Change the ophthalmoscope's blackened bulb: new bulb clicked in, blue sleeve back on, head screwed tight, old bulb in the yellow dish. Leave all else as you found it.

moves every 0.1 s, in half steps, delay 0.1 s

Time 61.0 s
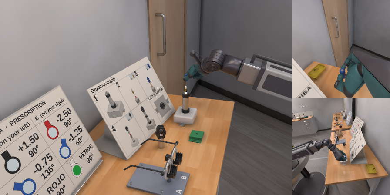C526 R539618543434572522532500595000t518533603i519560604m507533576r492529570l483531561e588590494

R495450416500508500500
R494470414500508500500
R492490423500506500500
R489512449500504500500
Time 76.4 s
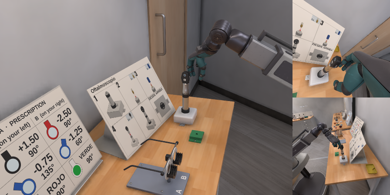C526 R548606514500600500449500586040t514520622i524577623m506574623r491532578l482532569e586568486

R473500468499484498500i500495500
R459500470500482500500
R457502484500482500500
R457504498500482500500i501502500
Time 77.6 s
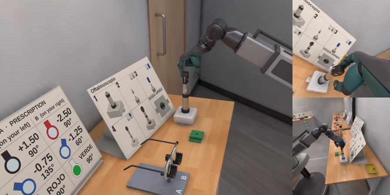C526 R541606519500600500422500562042t515521622i524576623m507579624r491532578l482532570e585568496

R540500509500484500500m500496499
R538500491500484500500i500496500
R524500476500484500500i500495500m500498500
R510500469499484498500
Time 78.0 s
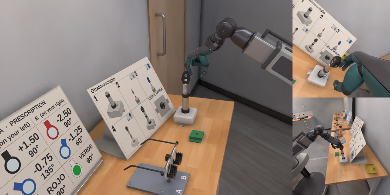C526 R550606519499600500414499551040t514520622i524575623m507575623r491532578l482532570e596569498

R491500460499484498500i500496500
R479500456500484500500
R471502466500484500500i500501500
R465504478499482498500i500502500
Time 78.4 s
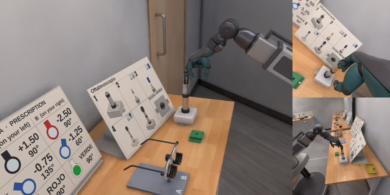C526 R547606510499600500409499541034t515520622i524571623m505568622r491532578l482532570e594569494

R460504499499482498500m502508501
R461504518499482498500i500502500m501508501
R472502534498484501500m500507501
R488500545498484501500
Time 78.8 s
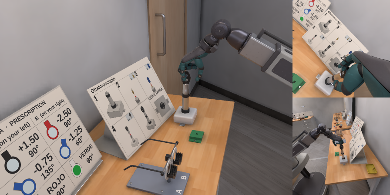C526 R540606511500600500405500530038t515521622i524574623m507574623r491532578l482532570e589568496

R502500555500484500500
R510500559500486500500
R508500543500492500500m499499500
Rm499497500
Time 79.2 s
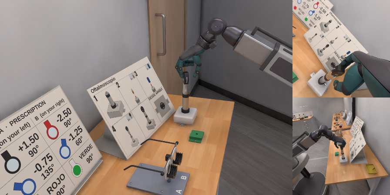C526 R540606521500600500402500519041t515521622i524575623m507579623r491532578l482532570e588568507

Rm500497500
Ri500498500m500497500
R502500506500500500500i500497500
R511500516500494500500
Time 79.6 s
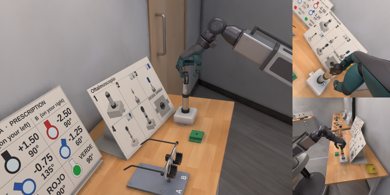C526 R541606522500600500402500519040t515520622i524576623m506575623r491532578l482532570e588568509

R522502528500488500500
R533502526500484500500i499495499
R539500510498484501500
R535500490500484500500i499495499
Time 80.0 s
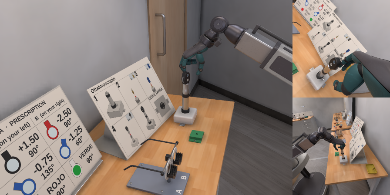C526 R547606525499600500400499508039t515520622i524575623m506574623r491532578l482532570e594568515

R524500476499484498500
R514500461499484498500
R504500453500484500500
R492500457500482500500i501502501
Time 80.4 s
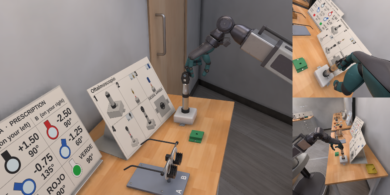C526 R551606518500600501400500497036t515520622i523571622m505571623r491532578l482532570e597568511

R479502463499482498500i501503501m501503500
R465504481499484498500m501507500
R457502498499482498500m501507501
R461502518499482498500m501506501
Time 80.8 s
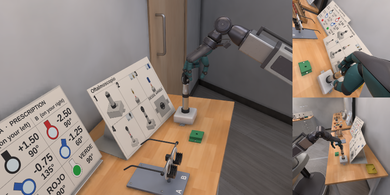C526 R546606513500600500401500485037t515521622i524573623m506572622r491532578l482532570e593568509

R470502531500484500500
R483500539498486501500m500503501
R493500539498486501500
R499502530m499500500
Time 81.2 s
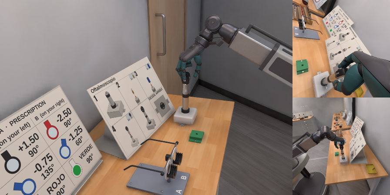C526 R541606518500600500404500473040t515521622i524574623m508578624r491532578l482532570e586568516

R499504516500498500500m498497499
R488508501m498496499
R478512493i499498500m499495499
R483508493
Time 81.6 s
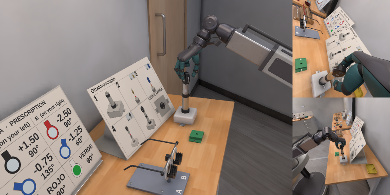C526 R539608520500600500404500471040t515520622i524574623m506576623r491532578l482532570e584568520

R493502497500500500500
hold
hold
Rt500503500i500494500m500497500
Rt500506500i500491500m500494500
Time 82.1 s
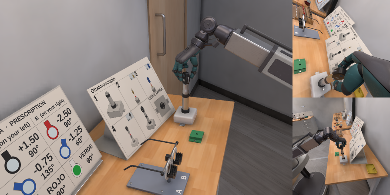C526 R537608519500600500404500471038t515521622i524574623m506574623r491532578l482532570e582569519

Rt500509500i500489499m500491500
Rt500511500m500490500
Rt500511500i500494499m500490500
Rt500501500i500501500m500500499
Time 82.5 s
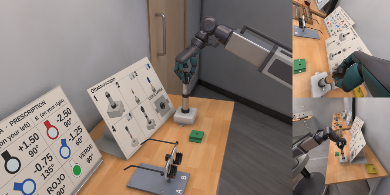C526 R537608519500600500404500471018t514531622i524562623m506565624r491532578l482532570e582569519

Rt502510496i499495499m500494497r500499497l501500499
Rt504523489i498488497m499487494r500499496l501499496
Rt505531484i497483495m499482492l502499496
Rt503522490i498488496m499487494r500499496l502500496
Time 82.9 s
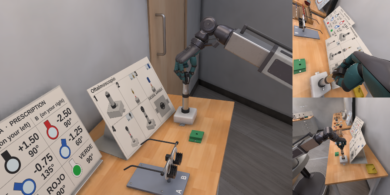C526 R537608519500600500404500471015t515533621i523562623m506564623r491531576l482531567e582569519

R500500503500522500500t502519491m500489495r500499496l502500496
R500500503500560500500r500499496l501499496
R501500502502588499500i499490497r500499496l501499496
R501498502502596499500t502522491i499489497r500499496l500499496
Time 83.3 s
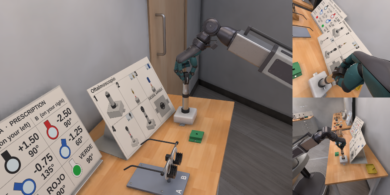C526 R537609519500600499400500499015t515532621i523561622m506563622r491530572l484531562e584569514

R500498503500594500500t503525489i498487496m499487494r500499496
R500498503501590502500t505527487i497486496m499484493r500499496l500500498
R501498504503582500500t507526488i498488496r500500496l500501499
R501498504502572499500t509528486m499482492r500500496l500501499
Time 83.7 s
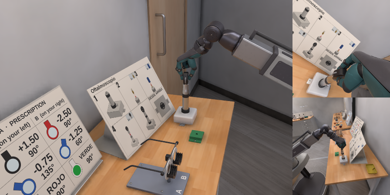C526 R537609519499600499422500563015t510532620i523559622m507566623r491529568l483530558e583570498

R502498506502562499500t511529485i498488496m498481491r500500496
R503498505502554499500t512530485i498489496
R503498505500540497500t515530485i498491497m497479490r500500497
R505498507499520498500t517530485m496480491
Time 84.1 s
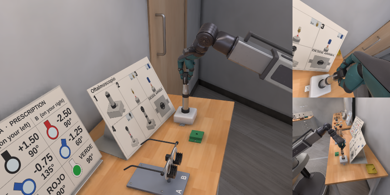C526 R536609519499600500455499589014t505533620i523556621m509567623r492529565l483531557e576570490

R506498505t519530484m495477489
Rt520530484m495479490
Rt522531484m497479491
R509498506499496498500t513517495i499497499m499489496r500500499
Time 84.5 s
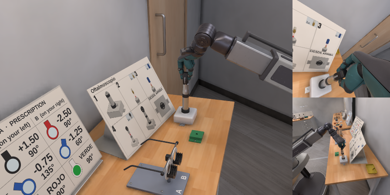C526 R536609519499600500458499591014t504533620i523555621m508568623r492529565l483531556e574569489

R506498505499482498500t499500500i501500500m499500500r500500501l501500500
R506498505499470498500t499500500i500501500m499501500r499500500l501500500
R506498505499466498500t499500500m499501500r500500499l499500500
R504500502499466498500t500499500i499500500m500501500r500500499l499500500
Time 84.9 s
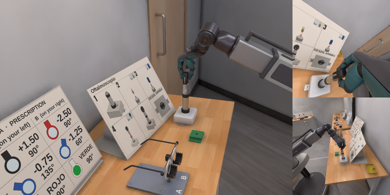C526 R537608519500600500444500583017t504532620i524558622m508570623r491528565l483531556e577569491

R501500502500468500500m500501500
R501484502500476500500t501495500i500503500m500505500r500500501l501500501
R501462502t505490501i500511500m499507500r500501505l501499505
R501446504497500502500t508488501i500516500m499509499r500501505l501499508
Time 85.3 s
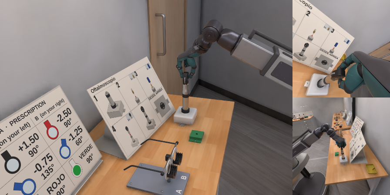C526 R537606519500600500429500570024t505529620i524562622m508573623r492528566l483531557e581568494

R504444509493508507500t507488501i500518500m499510499l500501507
R508450519489516512500t505489501i500514501m499510500r500501503l500501505
R513460530486524515500t503489501i500509501m499510500r500501503
R518468539484528519500t502489500i500508500m500510500r500501503l499502505
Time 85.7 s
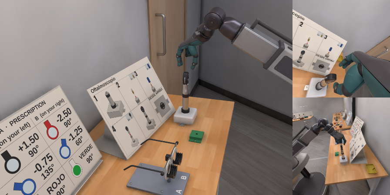C526 R538594521493600495435500576055t513514622i524582623m506585623r492530572l483531564e582559497

R521472544485528520500t501489500i500511499m500511500r499501503
R521474544486528522500t501489500i500512498m500511500r499501503
R521478544489528522500t501489500i500512497m500511500l500500502
R522480546491528521500t500489500i500510497m500508500r500500502
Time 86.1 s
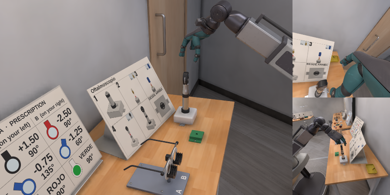C526 R543587531473595487455500589086t515498622i524597621m506601623r491531577l481532568e590555505

R524480544492528523500t500492500l501500501
R524482544492528523500l501500501
R524484544493528525500l501500501
R521484544494528523500l500500501
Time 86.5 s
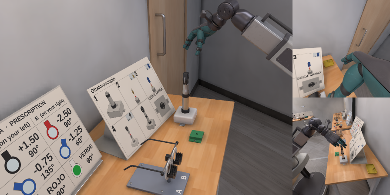C526 R547583540454588488475500597093t515490622i524603619m506605623r491531578l482532570e598555509

R520486542496526522500
R515490531499520516500
R509496516500510507500
R501500504
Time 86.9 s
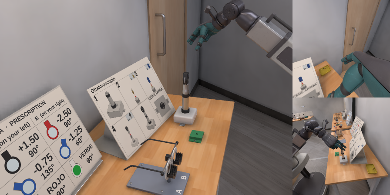C526 R550580547443582493489500599093t515490622i524604619m506605623r491531578l482532570e601556511

hold
hold
hold
hold
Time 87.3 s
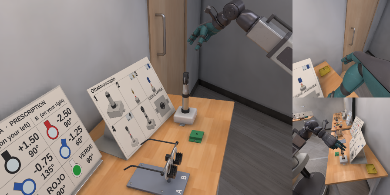C526 R550581547443582494489500599093t515490622i524604619m506605623r491531578l482532570e602556511

hold
hold
hold
hold
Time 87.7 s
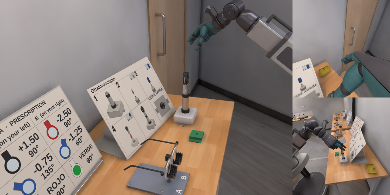C526 R550581547443582494489500599093t515490622i524604619m506605623r491531578l482532570e602556511

done
